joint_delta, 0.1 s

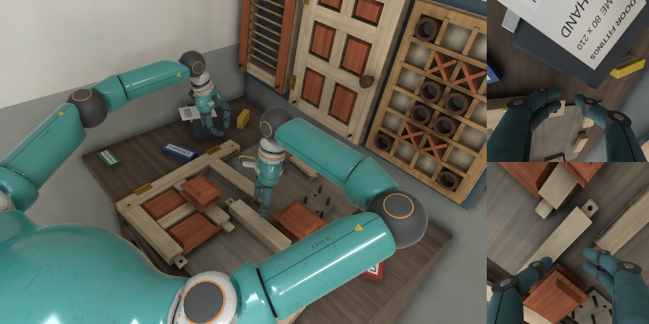R joints 131 79 -85 114 112 -88 41, 456 -197 77, -2 4 -100, 93 36 -1, 46, tips 0 -32 145, 12 31 147, -12 31 146. L joints 125 35 -79 43 -74 76 14, 714 26 71, 21 -31 -93, 90 -32 30, 18, tips 0 18 146, 12 -17 147, -12 -17 147. Torso joints 370. Base. Camera -165 -346 742, 72 24 -65, 36 -93 6

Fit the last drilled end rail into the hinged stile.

R513501492523496504692500t500500500i500500500m500500500 L500500500500500500500499t500500500i500500500m500500500 B500500500
